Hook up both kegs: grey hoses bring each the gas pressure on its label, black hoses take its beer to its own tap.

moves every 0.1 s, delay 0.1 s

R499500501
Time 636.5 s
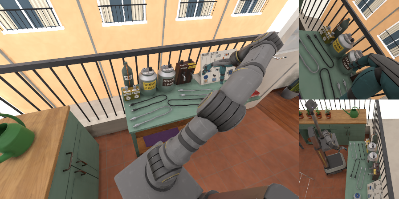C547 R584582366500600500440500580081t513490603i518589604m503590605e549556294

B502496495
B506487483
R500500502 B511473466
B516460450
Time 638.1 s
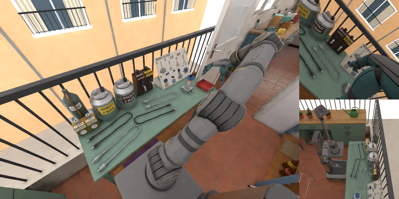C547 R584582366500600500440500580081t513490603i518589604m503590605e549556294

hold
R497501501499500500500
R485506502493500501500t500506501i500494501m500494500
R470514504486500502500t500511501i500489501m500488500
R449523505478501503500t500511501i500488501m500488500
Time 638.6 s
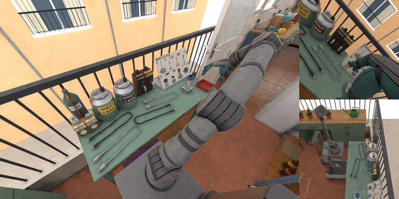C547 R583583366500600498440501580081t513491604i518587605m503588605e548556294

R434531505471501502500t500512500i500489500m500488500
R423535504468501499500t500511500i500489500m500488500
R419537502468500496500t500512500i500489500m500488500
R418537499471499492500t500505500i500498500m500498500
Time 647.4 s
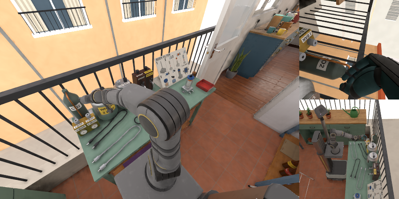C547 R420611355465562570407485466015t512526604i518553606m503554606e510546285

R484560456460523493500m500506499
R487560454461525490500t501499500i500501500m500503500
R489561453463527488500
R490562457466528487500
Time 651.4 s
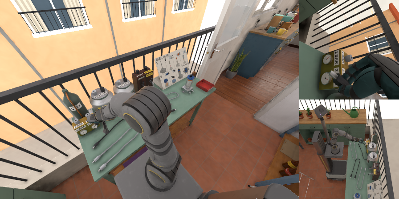C547 R427638340484591538401484498011t512526604i518550606m503549604e502547288

R528448536534480515500
R520452542535482514500
R509459550537484511500
R499466557538486509500
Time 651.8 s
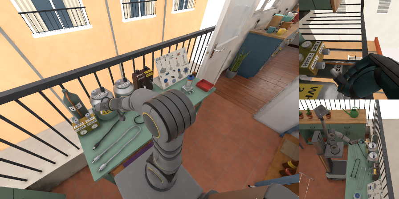C547 R435620353458565563409475466011t514527605i517551606m503549604e513545284

R488474564539488508500t501520492i500482492m501497499
R480479568539490507500e457518543
R477485568537493506500
R477490562533496506500
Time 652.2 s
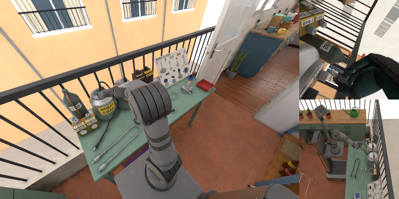C547 R431609375444529578418488445011t513526605i521549606m504549604e504548294

R483499547525497506500
R489508531517498506500t502521492i496485494m500494498
R495509515509498504500
R498506506
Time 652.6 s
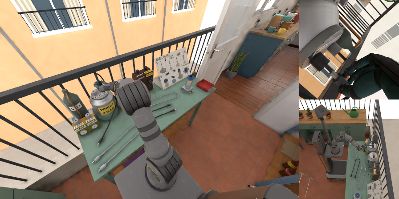C547 R425609391439502580420500439010t512526604i520549606m504549605e492558308

R500502502501500501500
hold
hold
R500499500
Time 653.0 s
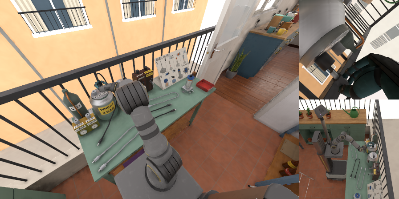C547 R425610392439500579421500439010t512526604i519549606m503549605e491560310

hold
R496501499
R493503498
R492505498
R496505499
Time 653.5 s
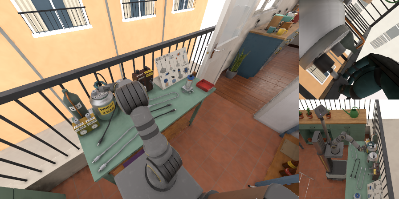C547 R423610391439500579421500439010t512526604i519549606m503549605e490560310

R499507500
R500507500
hold
R500503500
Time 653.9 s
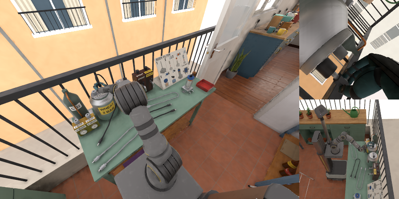C547 R422612391439500579421500439010t511526604i519549606m503549605e489561311

hold
hold
hold
hold
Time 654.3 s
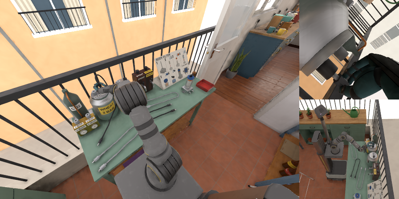C547 R422613391439500579421500439010t510526604i519549606m503549605e489561311

R501500501
R505501500t506532485i497477489m501490495
R509503499t508540477i496471484m501487493
R509505499t508540476i497470483m501486493
R507507501t508540476m500486493
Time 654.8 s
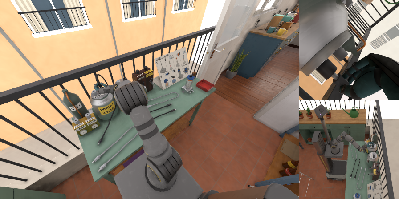C547 R424613390439500579421499439009t511528604i519550606m505549605e490561311

R506510503i497469482
R506513504
R505514505
R504514505
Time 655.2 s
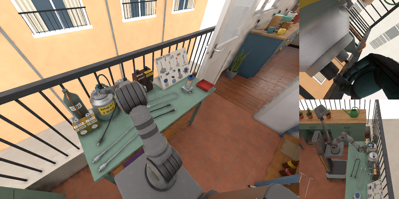C547 R425614391439499579421499439009t511528604i518550606m504549604e489561312

R504517505
R504519505
R503518504
R502517503
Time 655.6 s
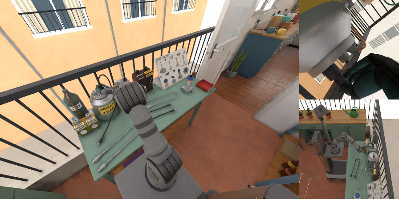C547 R425615392439498579421499439009t511528604i518551606m503549604e488563314

R500513501
R500512500
R499507500
R499502500
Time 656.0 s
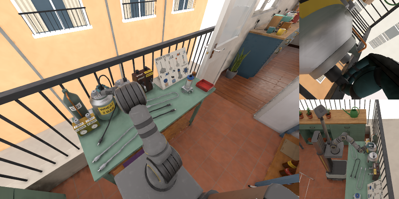C547 R424616391439497579421499439009t511528604i518551606m503548604e488563314

R500498501
R500495501
R500495501t506541475i498467481m500486493
hold
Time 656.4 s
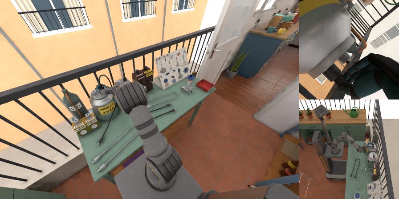C547 R425615390439500579421499439009t514528604i518551606m504548604e489561312

R500500500
R500504500
R500505500
hold
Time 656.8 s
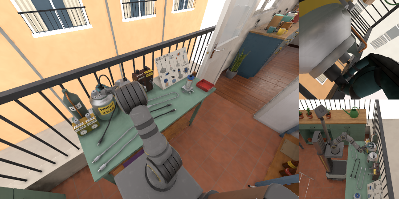C547 R425615390439500579421500439009t513527604i518550606m501547604e489561312

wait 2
R500502500t506538478i498470484m503489495
R500501500t503522491i499485493m503498498
Rt501499499i500504498m502509501
Rt500491500i500510499m501513501
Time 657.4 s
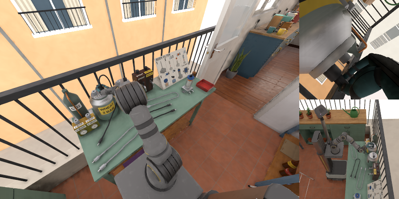C547 R425615390439499579421500439010t513527604i517551606m502548604e489562312

Rt500489500i501510499m501514501
Rt500490500i501508500
R500500500t500496500i500503500m501503500
Rm500499500
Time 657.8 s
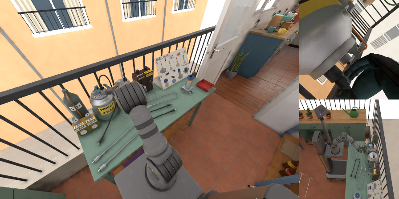C547 R425616390439500579421500439032t513517604i518561605m503562605e489562312

Rt500501500i500499500
hold
R500500500
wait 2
R509498488498500500500t500497500i500503500m500503500
R520497474494501501500
R531497454488502501500
R535501441480504502500
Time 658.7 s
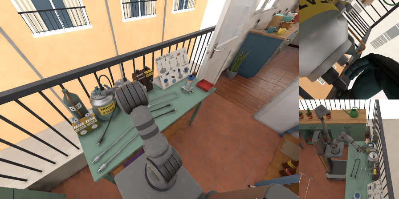C547 R427616387439502579421498439035t513516604i518563605m503563605e491559309

R525513436471508499500
R510526438463511496500
R491537447459514492500
R481542456458516490500
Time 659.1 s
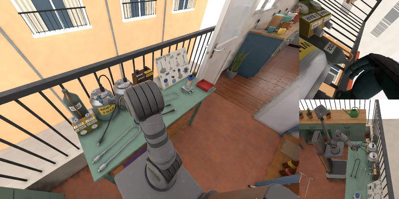C547 R436620367446525580416482449037t513515604i518564605m503564605e501550297

R475543461458518488500
R475543463458519487500
R478542462459521487500
R482542461459524486500
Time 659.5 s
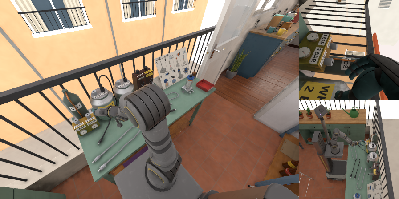C547 R429636352467568566406474479037t513515604i518564605m503564605e501548291

R486542460459526486500
R489544460460527485500
R492546463463525485500
R495547469467522486500
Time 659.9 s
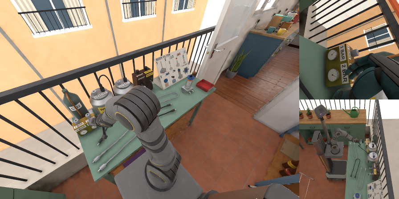C547 R424651337495595531402489517037t513515604i518564605m503564605e495550291

R498544480475515488500
R499537489483509492500
R499524496491504495500
R500512499
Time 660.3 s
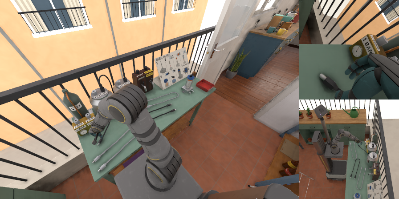C547 R424667328513599498408513537037t513515604i518564605m503564605e488556301

R500503501499500500500
hold
hold
hold
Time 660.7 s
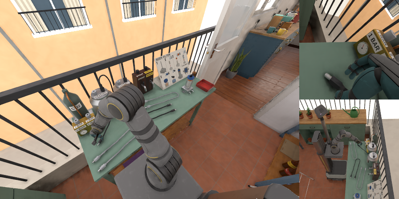C547 R423670327514599494409515538037t513515604i518564605m503564605e487558303

R500502499505501493500t500503500i500497500m500498500
R499503497511501487500t500505500i500495500m500496500e474502464
R497504496516502483500m500496500
R497507499514502486500t500504500i500495500m500496500
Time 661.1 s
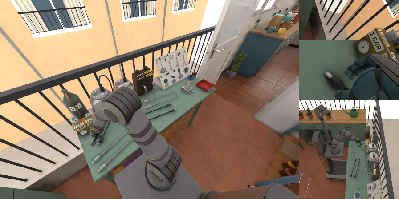C547 R424671327521598498410520539033t513517604i518561605m503562605e483558298

R498513501t500503500i500495500m500496500
R499515501t500503500i500495500m500496500
R500513501t500503500i500495500m500496500
R501508500t500503500i500495500m500496500
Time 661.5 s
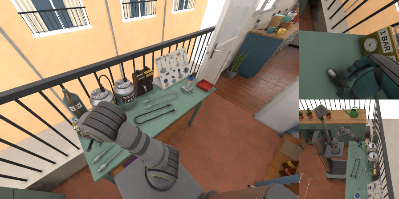C547 R423674327533594509414526543023t513521604i518555605m503557605e474561289

R501504501t500503500i500495500m500496500
Rt500504500i500495500m500496500
Rt500499500i500499500m500496500
Rm500496500
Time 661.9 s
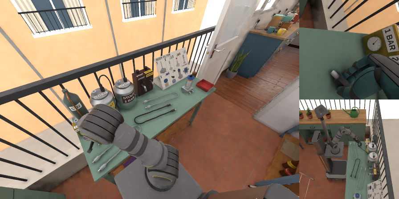C547 R423676327532594509414525543016t513523604i518551606m503552605e473563289

Rm500495500
Rt500503500i500497500m501500500
Rt501511498i499493498m500499499
R500498500t501512498
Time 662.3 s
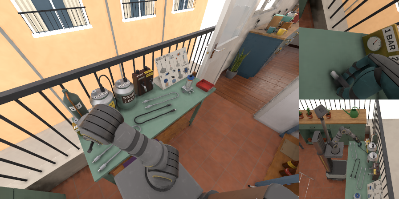C547 R423676327533594510414525543016t513521605i518550606m503549606e473563289

R501487502501499501500t501512497i499493497m500497498
R503470504501497501500t501513496i500492497m500496498
R511450515503496501500t501514495i500491496
R520436527506495501500t501514496
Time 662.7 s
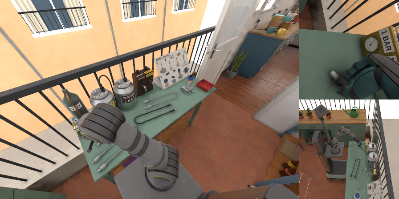C547 R424673327532594511413525543013t513524604i517549605m503550605e476561289

R529429538510494500500t502515495i499489496m500496498
R534427544513492500500t502517495i499488496m501495498
R535427546516491499500t502519493i499487495m501494498
R536427546518491499500
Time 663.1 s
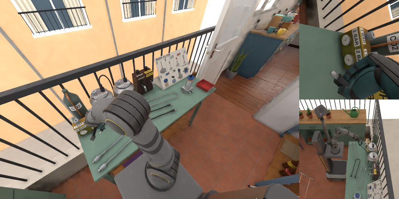C547 R431650338530593522410520538012t512524604i518549605m503549604e493550289

R535428546521491500500
R535429547522492500500t503519494
R535431550524493501500
R536434554525494501500
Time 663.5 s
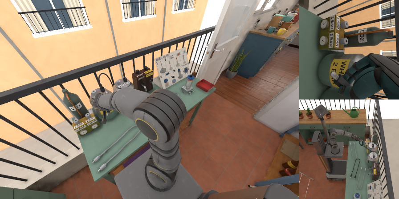C547 R443625354526585546406511532012t511525604i518548605m504550605e510545283

R539444560525496500500
R540455567524498498500
R541470574523499497500
R541483579521498496500
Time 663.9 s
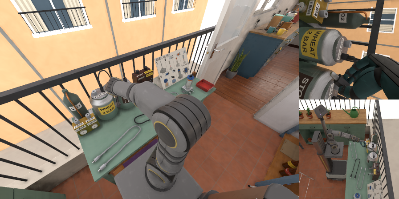C547 R456605375522569569404503528012t511525604i518548605m504550605e518545279

R540495581519498495500
R540502583518497495500
R539505585518497495500t505519493m500494497
R538506585518496495500e473523559
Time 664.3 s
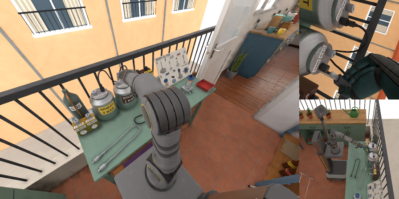C547 R469601401524550583404501526012t511525604i518548605m504550605e510546289

R536508584518495496500
R536509582518494497500
R535510579518494497500
R535510575519494497500
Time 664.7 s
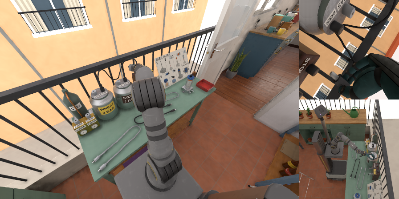C547 R482602430521530593402502522012t512525604i518548605m504549605e502555309

R533512566519493497500
R530515555518492498500
R522519537514490500500
R512522522510490502500
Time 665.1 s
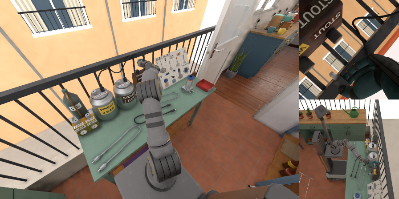C547 R494604454514509599401502514012t512525604i518548605m504549605e504573330

R505518509506492502500
hold
hold
hold
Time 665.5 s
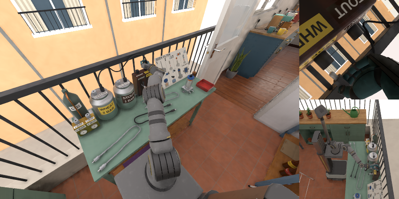C547 R497610459505500600400500505012t512525604i518548605m504549605e509584337

R496502499
R493504498
R493506497
R496507498
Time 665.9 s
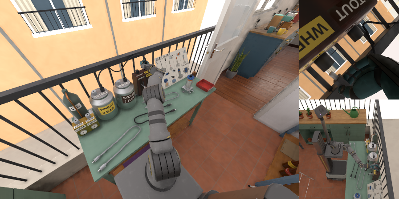C547 R496611459505500600400500505012t512525604i518548605m504549604e508584337

R498508499
R499508500
hold
R500503500
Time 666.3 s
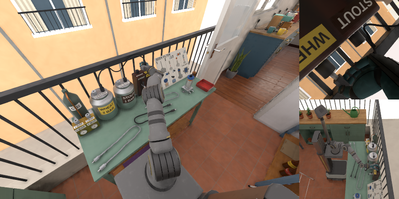C547 R495613458505500600400500505012t512525604i518548605m504549604e508585337

hold
hold
R503502500t507529487i499481491m500491496
R505503499t508538479i498475486m500488494
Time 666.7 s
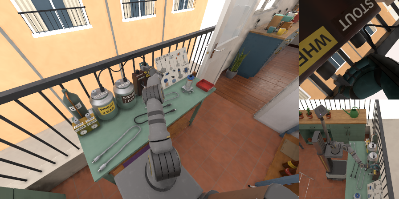C547 R495614459505499600400500505012t512525604i518548605m504549604e508585337

R506504499t508538478i499474485
R505506500t508540477i499472484m502487494
R504508501
R505511501499500500500t507539478
